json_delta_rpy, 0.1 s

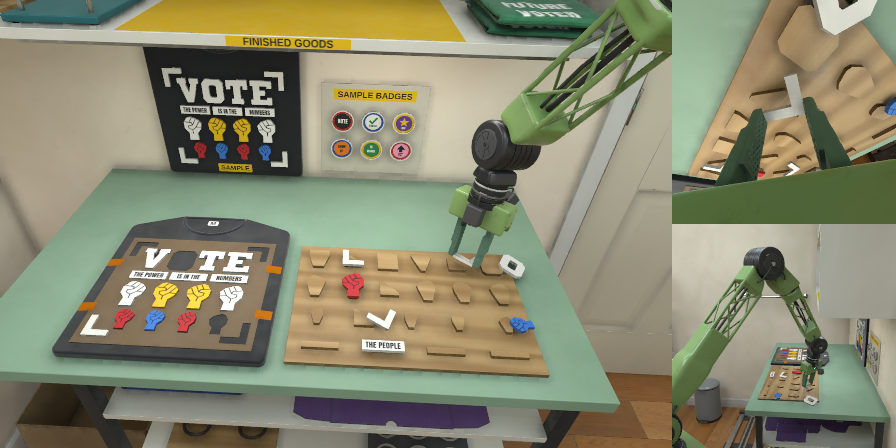R 779 -99 43, 2 22 -97, -100 8 0, 43. Base. Camera 572 606 648, 48 -63 -61, -79 -62 2

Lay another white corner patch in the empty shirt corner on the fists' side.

{"arm": {"position": {"x": 0.4, "y": 1.2, "z": 2.1}, "grip": 0.41}}
